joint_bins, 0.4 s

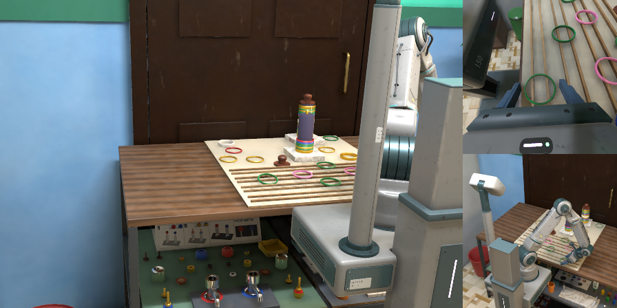R joints 27 39 -27 123 44 71 1, 331 -153 27, 0 71 -71, 100 1 1, 80. Torso joints 445. Base. Camera -997 682 599, 92 -23 -31, -23 -97 3

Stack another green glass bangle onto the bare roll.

128 126 127 128 127 129 130 134 128 128 128 128
